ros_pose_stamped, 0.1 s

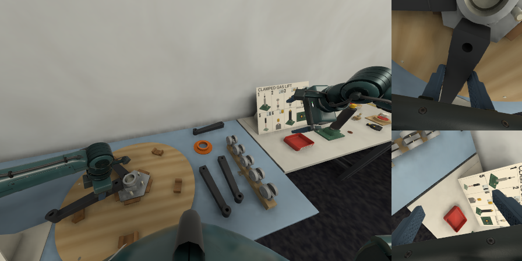R 512 -384 308, 62 0 -78, 78 0 62, 110. L 359 351 81, -7 38 -92, -82 -55 -15, 36. Base. Camera 115 -3 579, 77 -3 -64, -4 -100 0
right_pose: {position: {x: 0.5123, y: -0.3838, z: 0.3083}, orientation: {x: 0.668, y: 0.667, z: 0.234, w: 0.233}}
right_gripper: {position: 0.1100}
left_pose: {position: {x: 0.3592, y: 0.3505, z: 0.0811}, orientation: {x: -0.870, y: 0.452, z: 0.122, w: 0.152}}
left_gripper: {position: 0.0364}
base: {forward: 0.0000, left: 0.0000, turn_left: 0.000}

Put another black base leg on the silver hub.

right_pose: {position: {x: 0.5122, y: -0.3838, z: 0.3084}, orientation: {x: 0.668, y: 0.667, z: 0.234, w: 0.233}}
left_pose: {position: {x: 0.3601, y: 0.3494, z: 0.0766}, orientation: {x: -0.870, y: 0.448, z: 0.125, w: 0.162}}
left_gripper: {position: 0.0280}
base: {forward: -0.0001, left: 0.0001, turn_left: 0.000}
